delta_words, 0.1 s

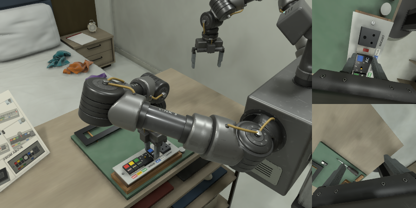R 231 597 1134, 0 100 0, 99 0 12, 110. L -13 760 749, 0 100 0, 66 0 -75, 43. Base. Camera 848, 0 59 81, 100 0 0

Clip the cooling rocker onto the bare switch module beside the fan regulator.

R right 0 L down 8 close 10 B500500500
